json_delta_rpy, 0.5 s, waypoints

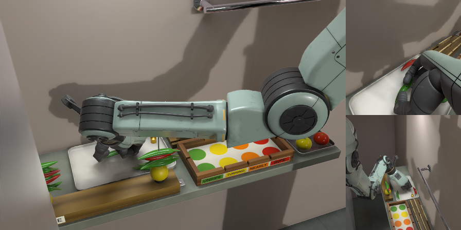R 655 132 705, 42 4 -91, -14 -99 -10, 9, tips 22 36 128, 24 76 129, 8 52 90, -13 48 80. Camera 167 623 1296, 43 -70 -57, -85 -53 1

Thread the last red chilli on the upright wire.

{"arm": {"position": {"x": -2.2, "y": 50.3, "z": -1.4}, "rotation": {"roll": 0.2, "pitch": 0.2, "yaw": 0.1}, "grip": 0.09, "thumb": {"thumb_x": 0.1, "thumb_y": 0.8, "thumb_z": 0.0}, "index": {"index_x": -1.0, "index_y": 1.0, "index_z": 2.0}, "middle": {"middle_x": 0.0, "middle_y": 0.1, "middle_z": 0.2}, "ring": {"ring_x": 0.0, "ring_y": 0.0, "ring_z": 0.1}}}
